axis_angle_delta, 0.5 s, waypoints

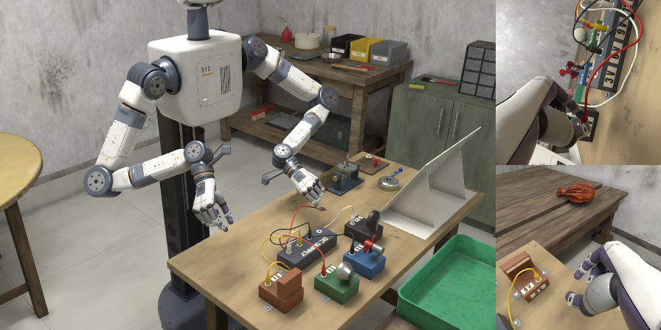R 457 -263 187, 53 25 -81, 43 -90 0, 11, tips 15 28 124, 15 66 125, 6 44 74, -10 40 66, -22 39 60. L 478 135 75, 58 31 -76, -74 60 -32, 1, tips 16 -34 124, 16 -56 126, 6 -44 65, -10 -41 58, -21 -40 53. Base. Camera 1298 -981 937, -64 62 -46, 70 72 -2

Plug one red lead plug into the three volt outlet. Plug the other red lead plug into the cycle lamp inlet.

right position: 0.0 0.0 0.0; thumb: 0.0 0.0 0.1; index: -0.1 0.0 0.0; middle: 0.0 0.0 0.0; ring: 0.0 0.0 0.0; little: 0.0 0.0 0.0
left position: 1.2 -1.9 4.6; rotation: -0.76 0.01 0.65 32.1; gripper: 0.0; thumb: 0.0 -1.1 -0.3; index: 0.2 0.8 -0.3; middle: 0.0 -0.1 -0.1; ring: -0.1 -0.3 -0.2; little: 0.0 0.0 0.0
base: 0.0 0.0 0.0
